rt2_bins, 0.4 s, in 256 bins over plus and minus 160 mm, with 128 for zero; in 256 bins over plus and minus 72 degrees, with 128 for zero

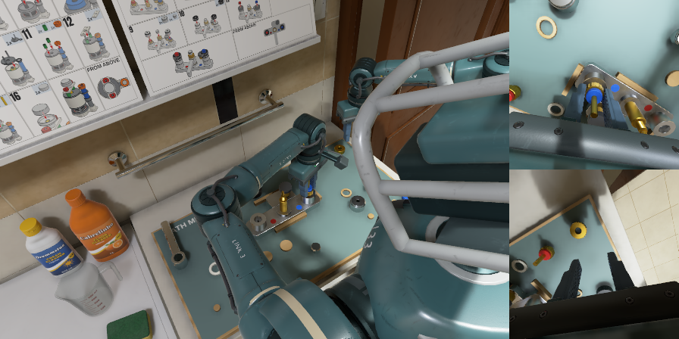R 525 -300 941, 0 0 -100, -26 -97 0, 42. L 455 -79 912, 0 0 -100, -32 95 0, 27. Base. Camera -57 310 1661, 63 -29 -72, -50 -86 -9

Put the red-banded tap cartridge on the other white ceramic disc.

0 128 128 128 128 128 128 159 128 129 127 128 128 49 255 128 128 128
